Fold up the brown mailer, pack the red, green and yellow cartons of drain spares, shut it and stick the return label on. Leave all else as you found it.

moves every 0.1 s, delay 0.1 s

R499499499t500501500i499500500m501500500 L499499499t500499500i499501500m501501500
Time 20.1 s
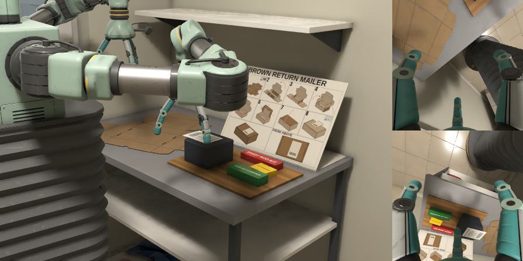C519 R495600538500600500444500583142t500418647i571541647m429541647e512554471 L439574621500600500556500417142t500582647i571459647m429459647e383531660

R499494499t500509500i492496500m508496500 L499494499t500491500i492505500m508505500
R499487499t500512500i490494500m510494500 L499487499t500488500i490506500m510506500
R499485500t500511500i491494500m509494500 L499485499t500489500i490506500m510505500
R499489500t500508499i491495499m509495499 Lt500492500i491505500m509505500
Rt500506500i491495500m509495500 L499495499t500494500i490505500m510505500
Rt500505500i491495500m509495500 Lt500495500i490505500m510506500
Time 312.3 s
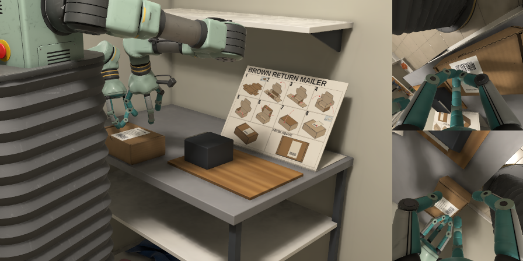C519 R462606599507595530433527431066t500458647i535520647m465521647e518543548 L434623622518594470436534569000t500503645i506494647m494494646e357584624

L488486522504499501500t500529502i525487500m476487501
L483479533505499502500t500538502i530482501m474485502
L478474542507500503500t500528500i526485501m475486501
L475470548508500503500m486492500e488473523
L474470549508500503500i505498500m493497500e488473521
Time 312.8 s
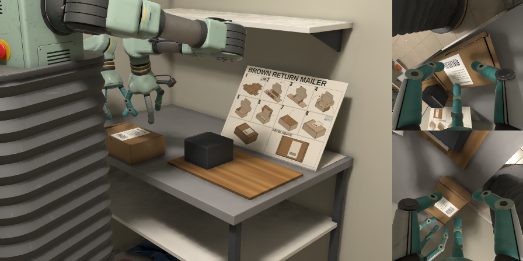C519 R462606599507595530433527431066t500458647i535520647m465521647e518543548 L428616634516596477435528570063t500541646i534479647m468480647e354578630

L475470547507500503500t500501500e489474519
L478474540506500503500i500501500e491476515
L483479532505500502500
L488486521504499501500t500499501
Lm501501500
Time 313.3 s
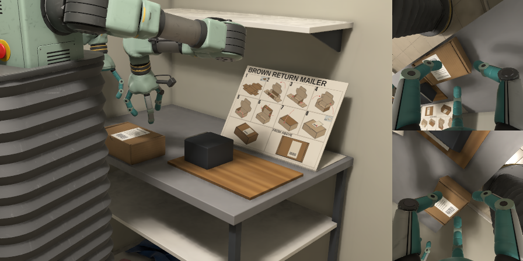C519 R462606599507595531433527431066t500458647i535520647m465521647e518543548 L419606652512598486434519572069t500543646i536478647m464479647e348567637

Lt500499500
Li500501500
hold
hold
hold
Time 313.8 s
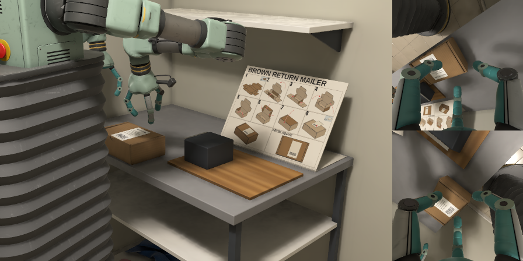C519 R462606599507595530433527431066t500458647i535520647m465521647e518543548 L418605654512598487433518572067t500541646i536479647m464479647e347566638

hold
hold
hold
hold
hold
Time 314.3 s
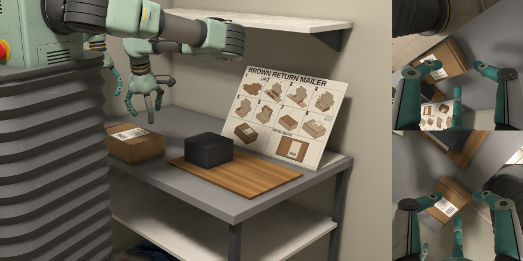C519 R462606599507595530433527431066t500458647i535520647m465521647e518543548 L418605654512598487433518572067t500541646i536479647m464479647e347566638

done
